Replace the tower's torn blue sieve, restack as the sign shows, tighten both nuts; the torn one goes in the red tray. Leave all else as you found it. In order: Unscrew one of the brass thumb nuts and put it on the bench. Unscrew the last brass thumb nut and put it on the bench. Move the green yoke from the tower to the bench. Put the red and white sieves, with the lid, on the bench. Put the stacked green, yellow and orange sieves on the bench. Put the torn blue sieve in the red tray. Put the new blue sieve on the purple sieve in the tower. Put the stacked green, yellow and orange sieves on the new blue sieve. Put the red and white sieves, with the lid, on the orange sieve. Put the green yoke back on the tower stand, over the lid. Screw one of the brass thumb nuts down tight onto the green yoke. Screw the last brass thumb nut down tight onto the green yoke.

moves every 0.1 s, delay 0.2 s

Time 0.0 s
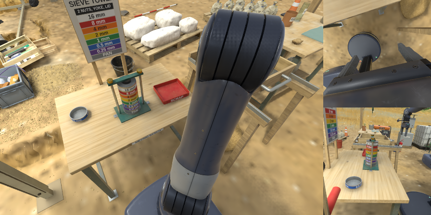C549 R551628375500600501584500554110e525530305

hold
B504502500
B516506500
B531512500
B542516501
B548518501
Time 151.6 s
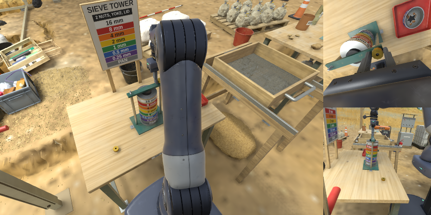C549 R496628407500600500579500562035e508541329

R500500500500445500500
R500499499500446500500
R500499499500445500500
R500499499500446500500
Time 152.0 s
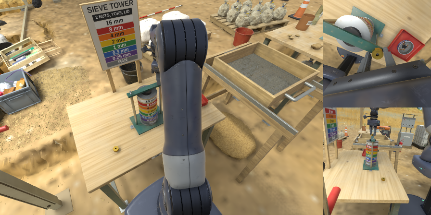C549 R496628408500600500507500600035e508541329

R501500500500445500500
R501500499500446500500
R500499499499451501465
R500498500
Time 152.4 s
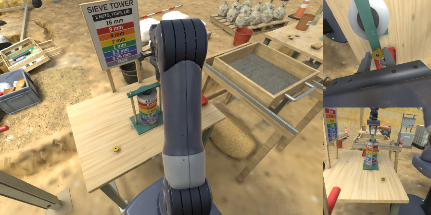C549 R496628408500600500431500573035e508541329

R501499501500502500500
R501499500501529499500
R501499500501547499500
R501499500501555499500
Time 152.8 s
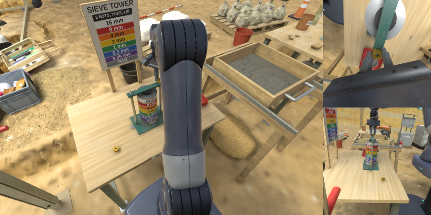C549 R496628408500600499416500555027e508541329

R501499500500556500500
R501499500500554500500
R501499499500555499500
R501498499500555499500
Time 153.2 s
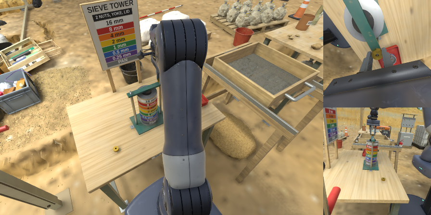C549 R496628408500600500482500598027e509541329

R501498499500555499500
R501498499500556499500
R501498498500554499500
R501498498500555499500
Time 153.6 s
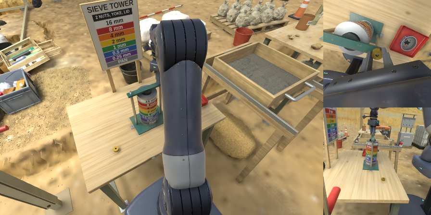C549 R496628408500600500560500580027e508541329

R501498498500555499500
R501498498500554499500
R500498498500554499500
R500498498500555499500
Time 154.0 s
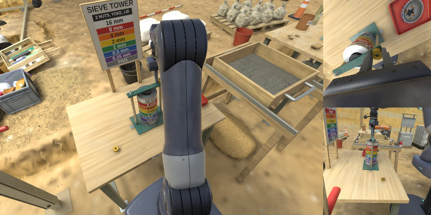C549 R496628408500600500600500509027e508541329

R500498498500555499500
R500498498500554499500
R499498498500555499500
R499498498500555499500
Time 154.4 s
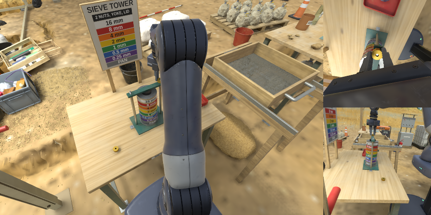C549 R496628408500600500574500433027e509541329

R499498498500554499500
R499498499500556499500
R499498499500556500500
R499498499500554500500
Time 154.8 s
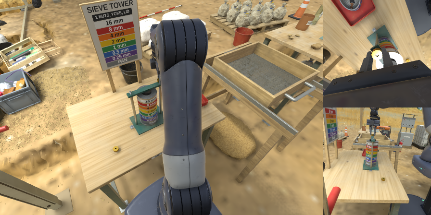C549 R497628408500600500500500400027e508541329

R499498499500554499500
R499498500501555499500
R499498500501550500500
R499498500501531500500
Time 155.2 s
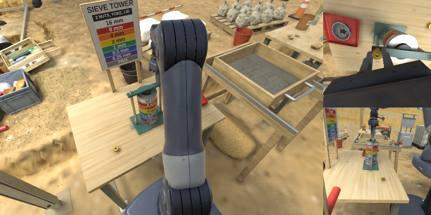C549 R496628407500600499426500433027e508541329

hold
hold
hold
R500498500501494500510
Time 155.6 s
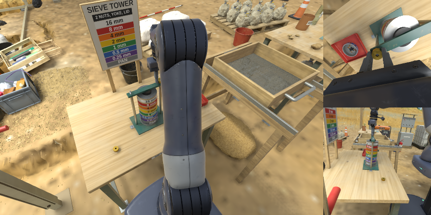C549 R496628407500600499406500465027e508541329

R500498500501485500508
R500498500500469500500
R500499499500454500500
R500500499500446500500
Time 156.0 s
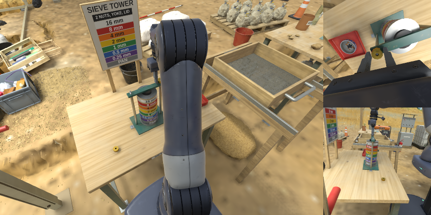C549 R496628408500600500418500443035e509541329

R500500499500444500500
R500500500500445500500
R501499500500446501500
R501499499499446501500
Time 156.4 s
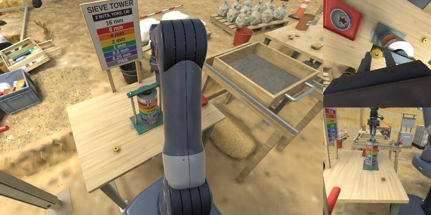C549 R496628408500600500486500401035e508541329

R500499499500446500500
R500500499500446500500
R501499499500446500500
R501499499500444500500
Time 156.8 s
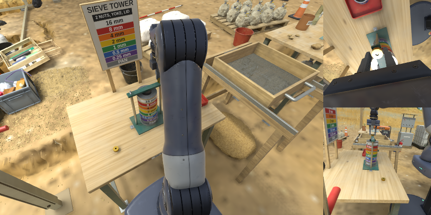C549 R496628408500600500562500422035e508541329

R500499499500445500500
R500500499499445500500
R500500500499445500500
R501499500500446501500
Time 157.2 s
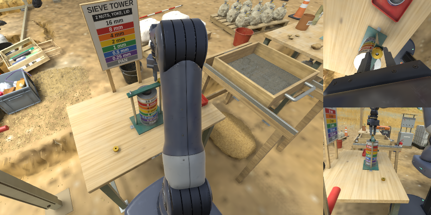C549 R496628408500600500600500495035e508541329

R501499499500445501500
R501499499500445500500
R500500499500446500500
R500500499500445500500
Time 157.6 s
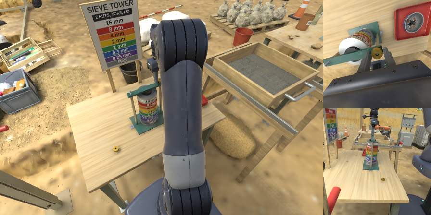C549 R496628408500600500572500569035e508541329

R500499499500445500500
R500499499500444500500
R500499500499444500500
R501499500499445500500
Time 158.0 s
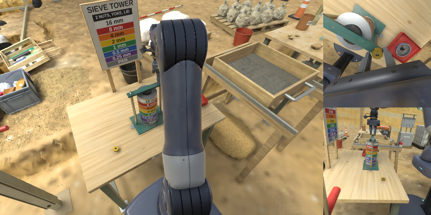C549 R496628408500600500497500600035e508541329

R501500499500446501500
R500500499500446501500
R500499499500451500465
hold
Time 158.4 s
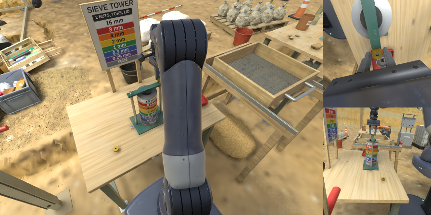C549 R496628408500600500424500565035e508541329

R501499499500503500500
R500499500500529500500
R500499500501547500500
R500499500501554500500
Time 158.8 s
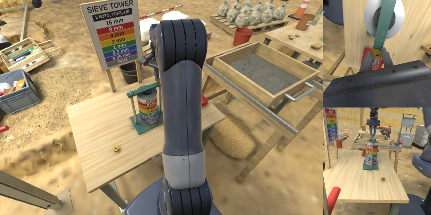C549 R496628408500600500422500562027e508541329

R501499500500554500500
R501499499500555500500
R501499499500555499500
R501499499500554499500
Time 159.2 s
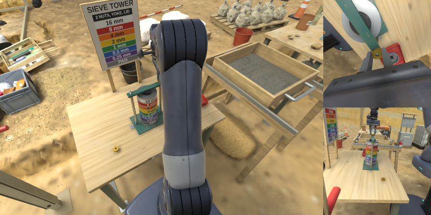C549 R496628408500600500493500600027e509541329

R501499499500555499500
R501499499500554499500
R501499499500555499500
R500499499500554500500
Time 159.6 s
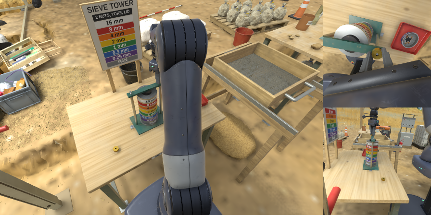C549 R496628408500600500569500573027e508541329

R500499499501555499500
R500499498501555499500
R500499498501555499500
R500499498500555500500
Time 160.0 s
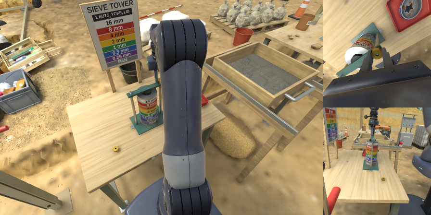C549 R496628408500600500600500499027e508541329

R500499498500555500500
R500499498500555500500
R500499499500556499500
R500499499500555499500
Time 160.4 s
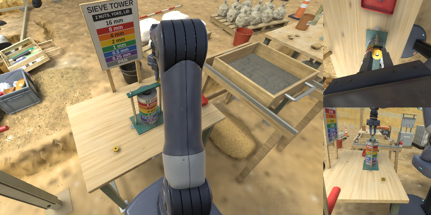C549 R496628408500600500567500426027e508541329

R499499499500554499500
R499499499500554500500
R499499499500555500500
R499498499500556500500
